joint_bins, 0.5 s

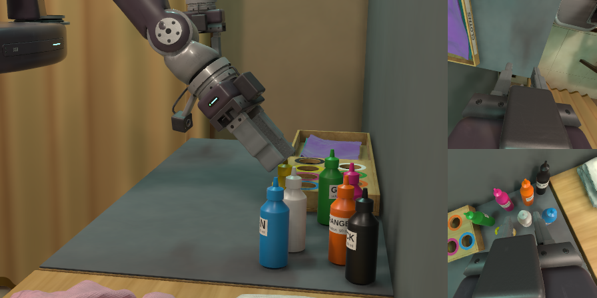R joints 11 26 81 28 -19 0 19, 636 -300 134, 69 -13 -71, -20 -98 -1, 43. L joints 18 18 26 107 4 25 -111, 410 295 200, 8 0 -100, -100 -1 -8, 40. Torso joints 816. Base. Camera 724 -1203 337, -17 96 -21, 98 18 1

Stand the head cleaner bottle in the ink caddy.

128 165 113 104 129 131 128 118 128 128 128 128 128 128 128 110 128 128 128 128
